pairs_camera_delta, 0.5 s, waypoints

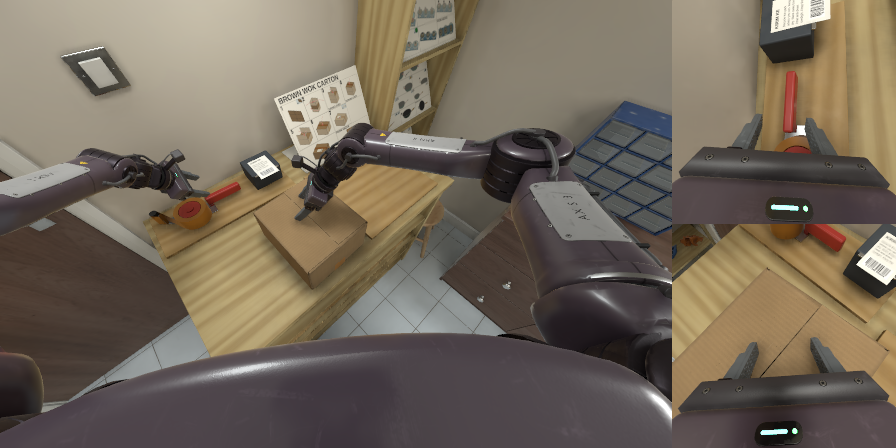R -107 -56 687, -57 43 70, 4 -83 55, 75. L -464 -130 762, 20 -1 98, 57 81 -11, 61. Base. Head -6 56. Camera 1490, 0 -56 -83

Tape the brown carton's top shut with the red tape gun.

R: position x=+2 y=+4 z=+6 rotation rx=+0.0 ry=+0.6 rz=-0.4 | L: position x=-1 y=+8 z=+13 rotation rx=+0.0 ry=-0.1 rz=-0.1 | base forward=+0 left=+0 turn_left=+0.0 | head pan=-0.1 tilt=+0.0
